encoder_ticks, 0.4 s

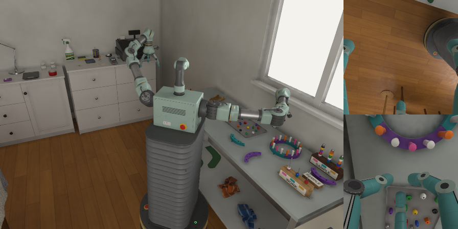R joints 87 87 -80 86 -132 120 27, 367 -616 120, -1 0 -100, -36 93 0, 27, tips 0 -22 147, 19 10 147, -19 11 147. L joints 141 42 -127 61 -111 138 -131, 498 414 399, 0 0 -100, 0 -100 0, 142, tips 0 82 147, 71 -41 147, -71 -41 147. Torso joints 318. Base. Camera -1323 -427 1044, 82 29 -49, 34 -94 2
3037,3038,1138,3029,549,3411,2361,27,0,-22,147,19,10,147,-19,11,147,3655,2524,597,2741,780,3620,558,142,0,82,147,71,-41,147,-71,-41,147,318,0,0,2048

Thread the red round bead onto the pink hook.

2988,2907,1145,3039,571,3343,2427,27,0,-21,147,19,10,147,-19,10,147,3656,2525,597,2743,780,3620,559,142,0,82,147,71,-41,147,-71,-41,147,318,0,0,2048
